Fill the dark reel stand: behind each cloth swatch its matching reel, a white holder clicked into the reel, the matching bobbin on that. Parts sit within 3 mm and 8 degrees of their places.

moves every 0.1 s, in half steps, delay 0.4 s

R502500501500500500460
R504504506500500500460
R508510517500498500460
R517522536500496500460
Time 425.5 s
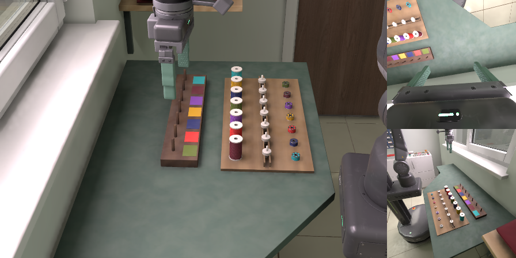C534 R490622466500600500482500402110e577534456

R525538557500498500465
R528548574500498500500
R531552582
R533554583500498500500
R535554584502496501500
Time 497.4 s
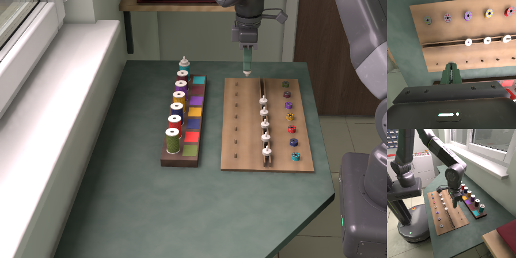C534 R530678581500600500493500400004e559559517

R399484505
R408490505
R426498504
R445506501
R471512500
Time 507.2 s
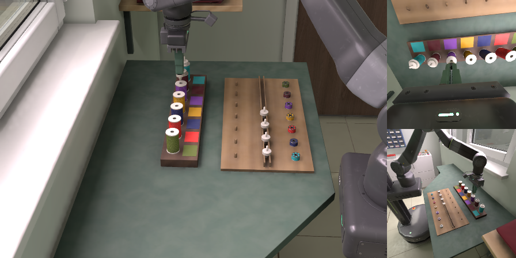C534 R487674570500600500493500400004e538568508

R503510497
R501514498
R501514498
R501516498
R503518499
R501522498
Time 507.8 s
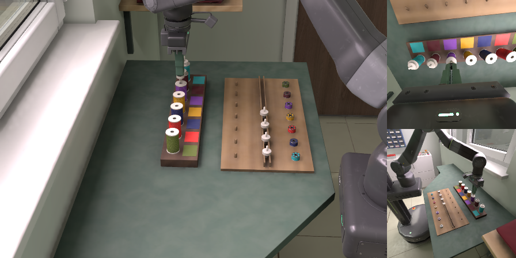C534 R487676570500600500493500400004e538569509

R501524498
R501526498
R502526496
hold
hold
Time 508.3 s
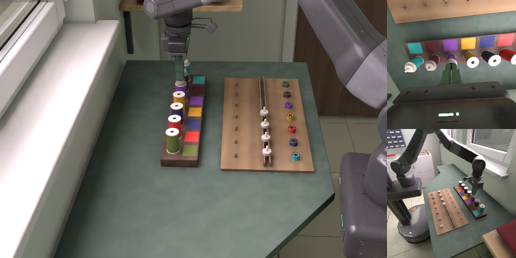C534 R487679570500600500493500400004e536570510

hold
R501510498
R501496498
R501488498
R502486496
R502488496
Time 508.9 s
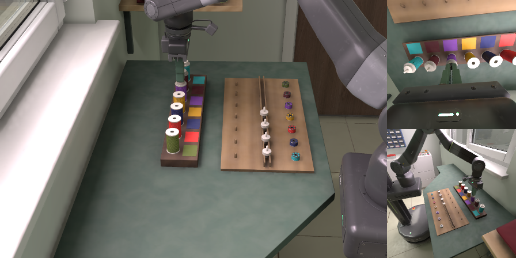C534 R487680570500600501493501400004e536571510

hold
hold
hold
R501504498
R501508498500500500515
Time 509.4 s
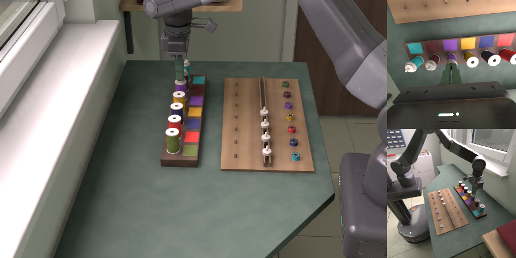C534 R487679570500600500493500400004e537570509

R501508498
hold
hold
hold
hold
R503484497
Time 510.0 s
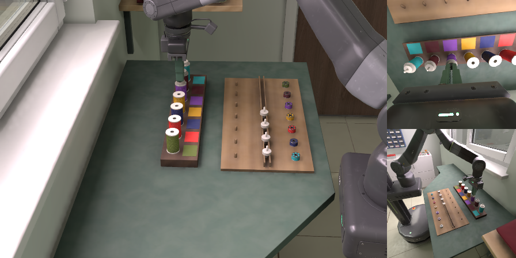C534 R487680570500600500493500400014e536571510

R506468496
R521460492
R541464486
R570476476
R593492469
R604506463
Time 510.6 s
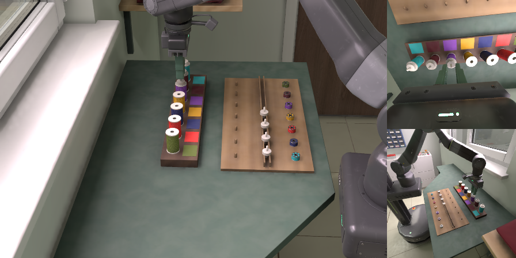C534 R488676569500600500493500400019e537569509

R606516464
R606524464
R606530464
R601534464
R596536466
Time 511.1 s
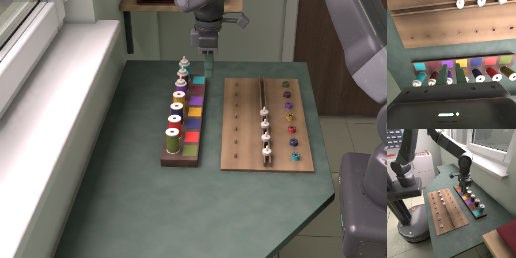C534 R509673563500600500493500400019e549557504

R584536470
R565534477
R539530487
R516524494
R503514497
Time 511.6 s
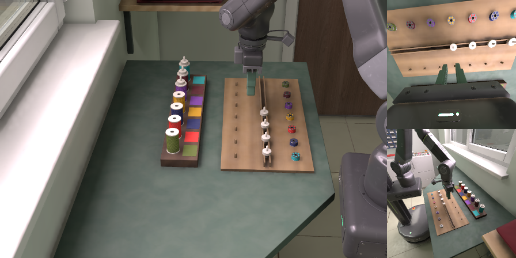C534 R536683554500600500493500400019e560550503

hold
hold
hold
R501508498
R501518498
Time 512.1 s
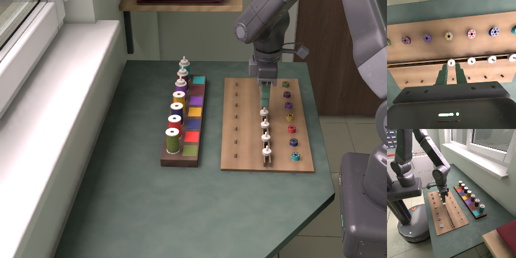C534 R543689552500600500493500400019e561551506

R501522498
R501520498
R501514498
R501506498
hold
R501500498
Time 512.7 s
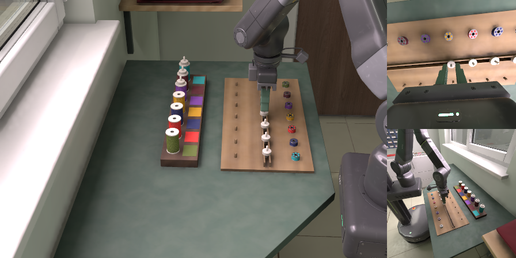C534 R543693552500600500493500400019e559553508

R501500498500500500481
hold
hold
hold
hold
hold
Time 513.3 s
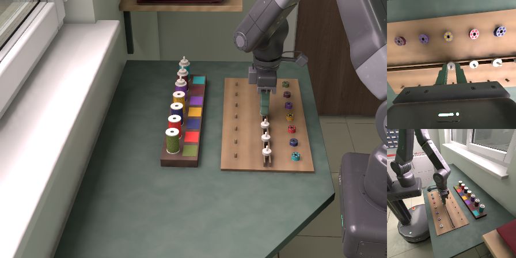C534 R543695552500600500493500400019e558555509

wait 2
R501486498
R501470498
R499454497
R492446499
R467446501
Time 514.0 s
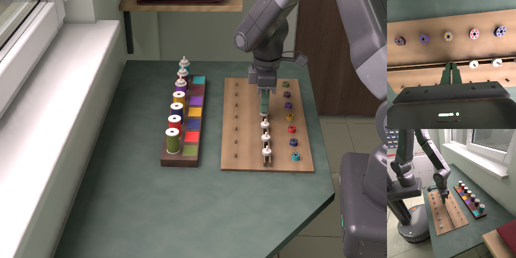C534 R543694552500600500493500400004e558555509

R442452502
R420458503
R406464504
R400470503
R399474505
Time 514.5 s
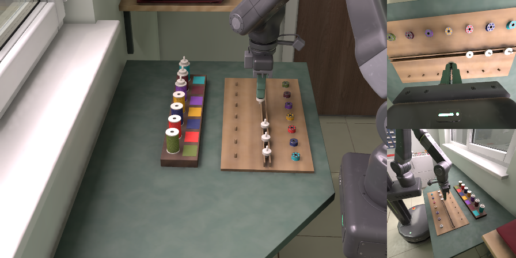C534 R538682552500600500493500400004e562549503

R397478504
R397482504
R402486504
R408490505
R426496504
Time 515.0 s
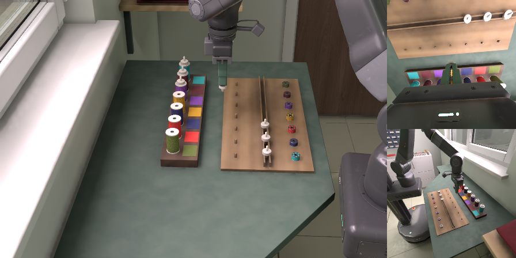C534 R512674554501600500493500400004e554551499

R446504502
R471512500
R490516498
R499510497
hold
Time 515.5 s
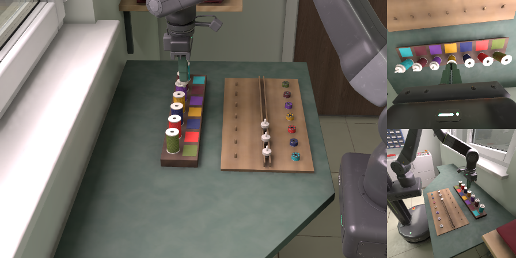C534 R488672555501600500493500400004e542560499

hold
hold
R503504499
R503510499
R501514498
R501514498
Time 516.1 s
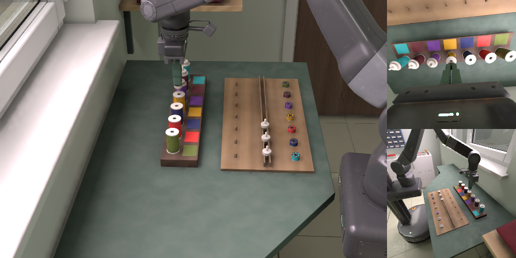C534 R486674555500600500493500400004e538563500

R501516498
R503518499
R501522498
R501524498
R501530498
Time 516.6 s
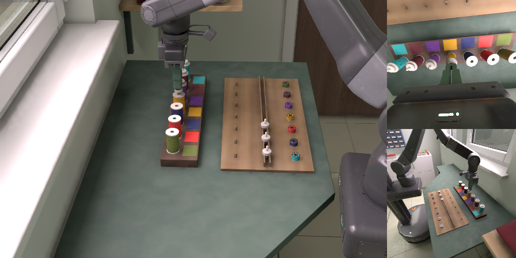C534 R486678555500600500493500400004e537564501

R501532498
R501524498
hold
hold
R501510498
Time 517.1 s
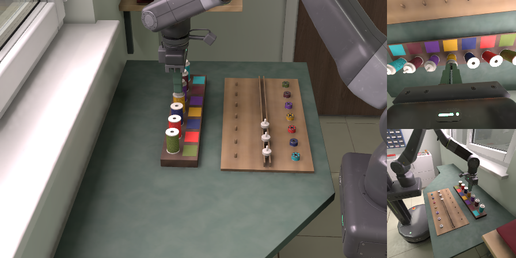C534 R486680555500600500493500400004e536565502

R501496498
R501490498
R502486496
R502488496
hold
hold
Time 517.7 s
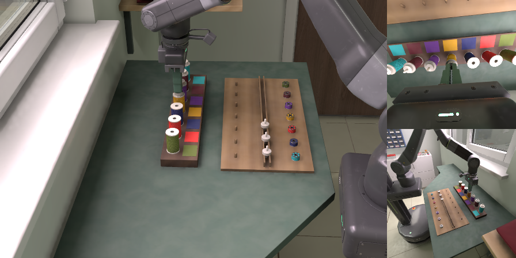C534 R486680556501600500493500400004e536565502

hold
R503504499
R503508499499500502515
R501508498
hold
hold
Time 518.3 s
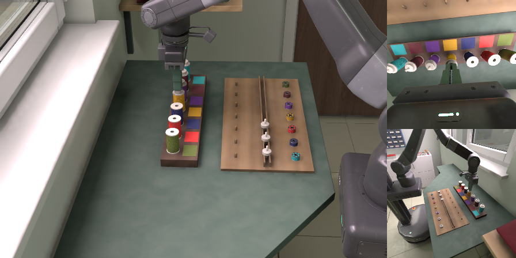C534 R486679555500600500493500400004e537564501

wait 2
R503484499
R506468496
R521460492
R541464486
R570476476
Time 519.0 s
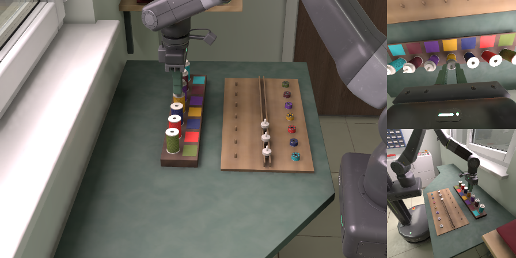C534 R486680555500600500493500400019e537565502

R594492467
R606506464
R606516464
R606524464
R605530466
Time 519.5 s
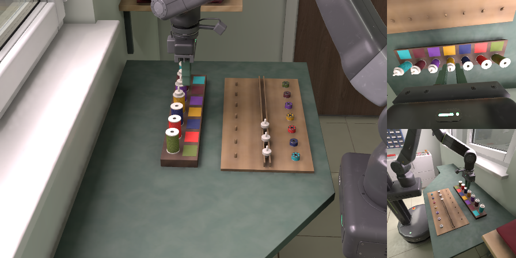C534 R492673554500600500493500400019e544557498

R603534465
R598536467
R584536470
R565534477
R539530487
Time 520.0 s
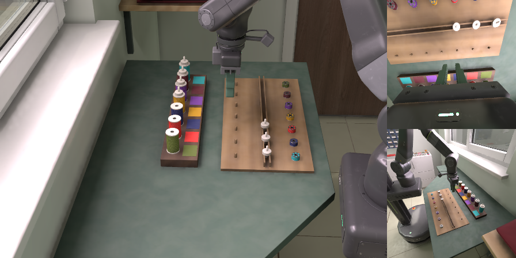C534 R522677544499600500493500400019e557548495

R516524494
R503514497
hold
hold
hold
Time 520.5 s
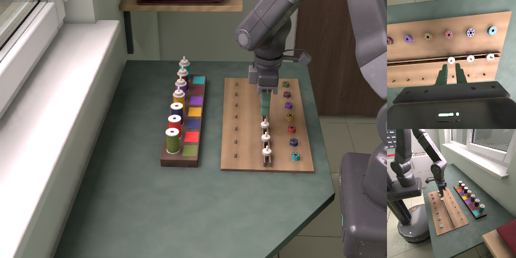C534 R541687537499600500493500400019e561547497

hold
hold
R500500500
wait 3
R501508498
R501518498
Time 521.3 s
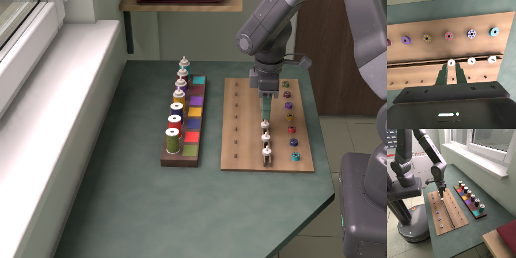C534 R542689537500600500493500400019e560548498

R499524497
R501522498
R501514498
R501506498
hold
R501500498
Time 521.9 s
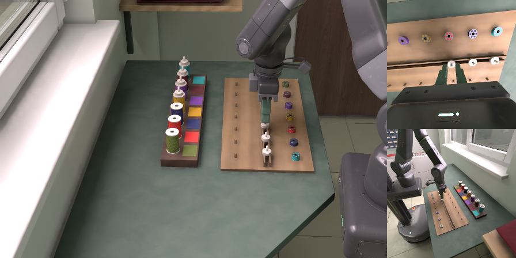C534 R542692537500600500493500400019e557550500

R501500498500500500481
hold
hold
hold
hold
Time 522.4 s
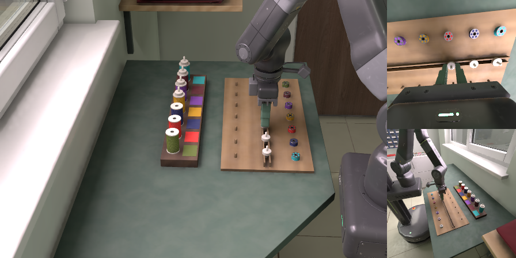C534 R542695537500600500493500400019e556552501

hold
R501486498
R501470498
R496448498
R487432501
R464428502
R440434502
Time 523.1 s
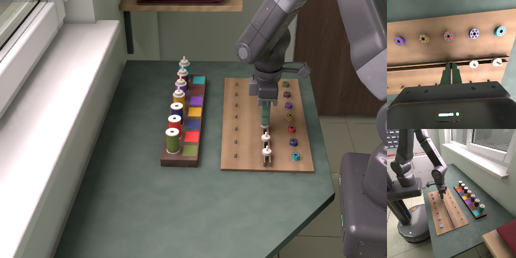C534 R542694537500600500493500400004e556551501

R420446502
R409458503
R402472504500500500500
R399480505
R398486507
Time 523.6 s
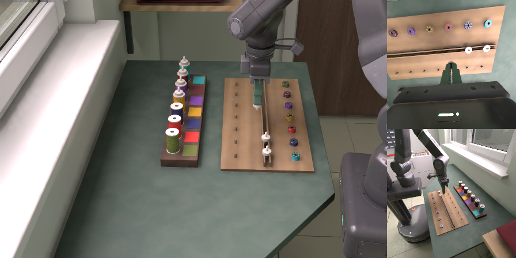C534 R534678538500600500493500400004e563544492

R399492505
R402500504
R408504505
R426510504
R445514501
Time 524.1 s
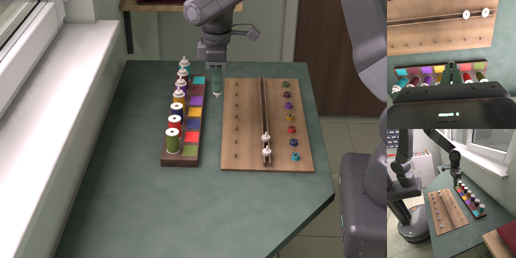C534 R508670539500600500493500400004e554548490

R471516500
R491516500
R501510498
hold
hold
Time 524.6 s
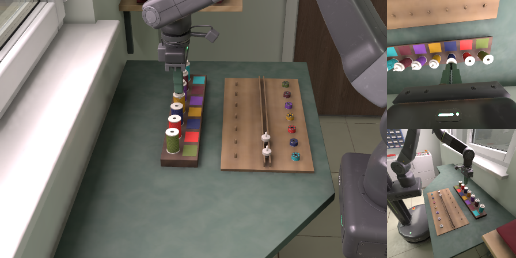C534 R487672541501600500493500400004e541557492

hold
hold
R503504499
R503512499
R503516499
R500514500
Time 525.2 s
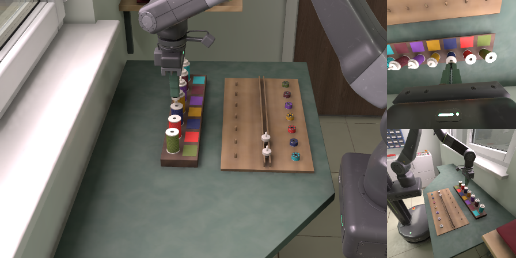C534 R484675541500600500493500400004e539558492

R501516498
R501518498
R501524498
R501526498
R501530498
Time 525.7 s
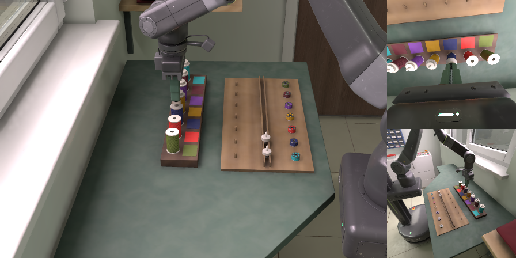C534 R485678541500600500493500400004e538560493

R501534498
R501526498
hold
hold
R501510498
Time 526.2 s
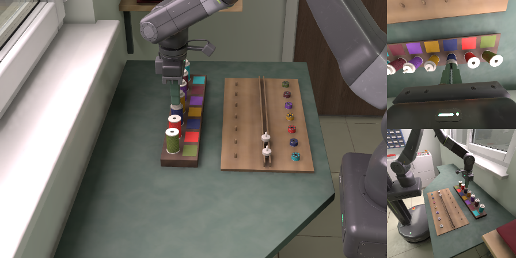C534 R485680541500600500493500400004e536561494

R501496498
R501490498
R501486498
hold
hold
hold
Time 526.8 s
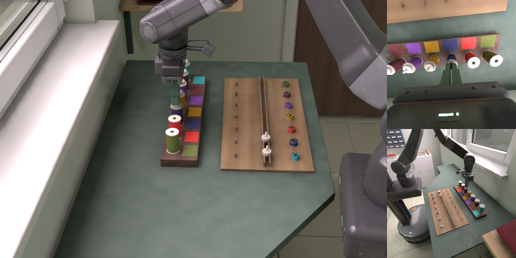C534 R485680541500600500493500400004e536561494

R501504498
R501508498500500500515
R501508498
hold
hold
hold
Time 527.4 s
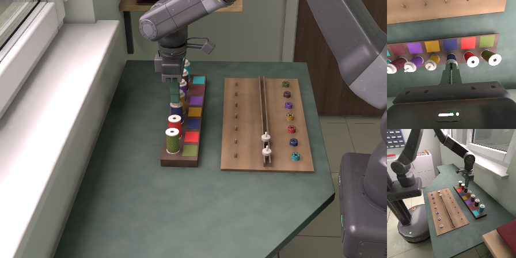C534 R485679541500600500493500400004e537561494

hold
hold
hold
R503498499
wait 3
R503484497
R506468496
R521458492
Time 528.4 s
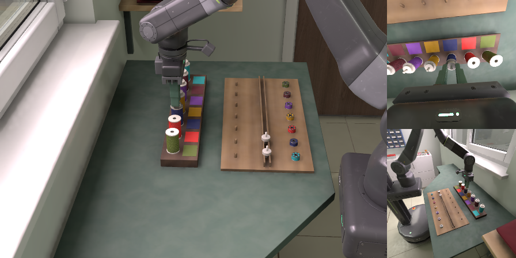C534 R485681541500600500493500400019e536561494

R541462486
R572472475
R595486468
R608502465
R609512463
R607520462
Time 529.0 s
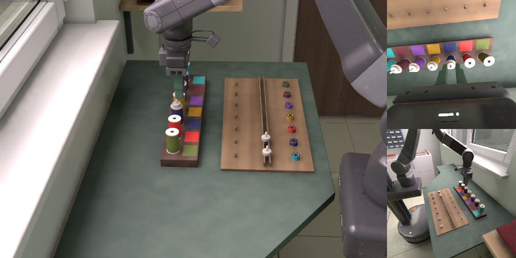C534 R489673540500600500493500400019e542556491

R606526464
R605534466
R600538468
R583542471
R563544478
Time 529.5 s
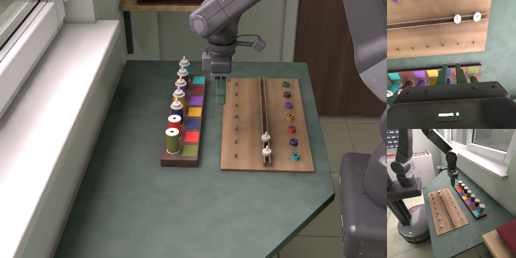C534 R516674531500600500493500400019e557545486

R536538488
R513528495
R503514499
R501504498
hold
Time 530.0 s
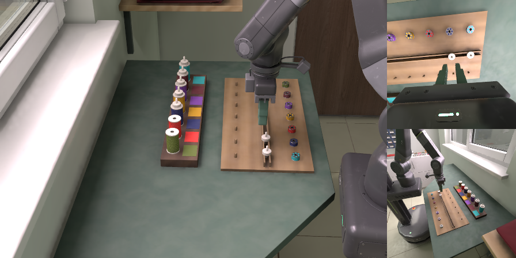C534 R539685523500600500493500400019e561544488

hold
R498508499
R498518499
R500522500
R501520498
